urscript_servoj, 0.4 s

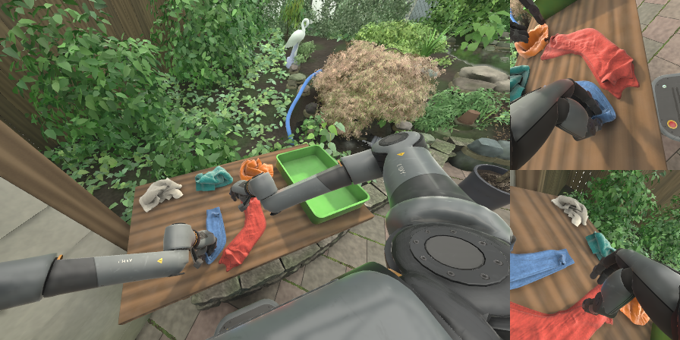R joints 61 62 -100 113 16 -39 82, 517 -100 123, -1 0 -100, 91 42 -1, 40, tips 17 19 124, 26 75 125, 6 75 125, -15 75 121. L joints 59 51 -108 113 35 -41 44, 389 87 29, -18 29 -94, -53 78 34, 5, tips 17 -39 122, 25 -59 124, 6 -61 124, -13 -57 121. Torso joints 772. Base. Camera 125 -26 746, 64 -23 -73, -33 -94 0
servoj([1.0563, 1.0736, -1.7457, 1.9790, 0.2775, -0.6757, 1.4321]) # right
rq_move(149) # right
set_thumb([0.017, 0.019, 0.124]) # right
set_index([0.026, 0.075, 0.125]) # right
set_middle([0.006, 0.075, 0.125]) # right
set_ring([-0.015, 0.075, 0.121]) # right
servoj([1.0259, 0.8988, -1.8802, 1.9730, 0.6100, -0.7103, 0.7729]) # left
rq_move(242) # left
set_thumb([0.017, -0.039, 0.122]) # left
set_index([0.025, -0.059, 0.124]) # left
set_middle([0.006, -0.061, 0.124]) # left
set_ring([-0.013, -0.057, 0.121]) # left
set_torso([0.772])
set_base([0.000, 0.000, 0.0000])

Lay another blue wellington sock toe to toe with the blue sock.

servoj([1.0559, 1.0742, -1.7458, 1.9771, 0.2781, -0.6728, 1.4315]) # right
rq_move(148) # right
servoj([1.0680, 0.8673, -1.8889, 1.9641, 0.6973, -0.7490, 0.7479]) # left
rq_move(255) # left
set_thumb([0.018, -0.046, 0.119]) # left
set_index([0.025, -0.055, 0.122]) # left
set_middle([0.006, -0.059, 0.123]) # left
set_ring([-0.014, -0.057, 0.121]) # left
set_base([0.000, 0.000, -0.0002])
